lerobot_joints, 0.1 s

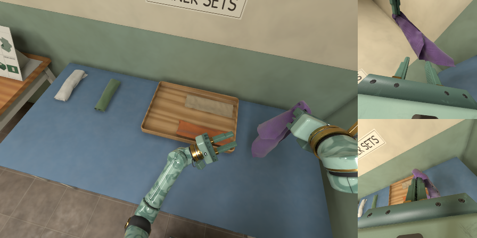R joints 112 20 -61 109 102 -139 136, 546 -72 499, 87 0 -50, -11 -98 -19, 2. L joints 27 14 -17 105 121 -43 -123, 542 46 289, 44 -82 37, -27 -51 -82, 41. Torso joints 288. Base. Camera 215 200 874, 53 8 -85, 22 -97 5
{"right_j1.pos": 112.0, "right_j2.pos": 20.2, "right_j3.pos": -61.4, "right_j4.pos": 108.6, "right_j5.pos": 102.2, "right_j6.pos": -139.2, "right_j7.pos": 135.7, "right_grip.pos": 2, "left_j1.pos": 27.1, "left_j2.pos": 13.6, "left_j3.pos": -16.6, "left_j4.pos": 105.2, "left_j5.pos": 120.8, "left_j6.pos": -43.0, "left_j7.pos": -123.1, "left_grip.pos": 37, "t1.pos": 287.9, "forward.pos": 0.0, "left.pos": 0.0, "turn_left.pos": 0.0}

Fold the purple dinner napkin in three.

{"right_j1.pos": 112.7, "right_j2.pos": 20.1, "right_j3.pos": -61.2, "right_j4.pos": 107.9, "right_j5.pos": 102.7, "right_j6.pos": -139.2, "right_j7.pos": 135.3, "right_grip.pos": 4, "left_j1.pos": 27.7, "left_j2.pos": 5.7, "left_j3.pos": -12.3, "left_j4.pos": 98.1, "left_j5.pos": 128.8, "left_j6.pos": -51.5, "left_j7.pos": -136.7, "left_grip.pos": 37, "t1.pos": 287.9, "forward.pos": 0.2, "left.pos": -0.1, "turn_left.pos": 0.0}
